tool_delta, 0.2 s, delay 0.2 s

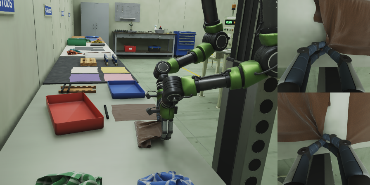R 128 458 1105, -1 100 0, -11 0 99, 0, tips 0 -2 145, 12 6 147, -12 1 146. L 126 458 915, 1 100 0, -11 0 99, 0, tips 0 6 146, 12 -4 147, -12 -1 147. Base. Camera 1316, 1 29 96, 100 -4 0

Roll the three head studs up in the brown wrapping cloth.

R496500511500500500500t500522486i500480490m500485492 L496500511t500476486i500519490m500519490 B500500500
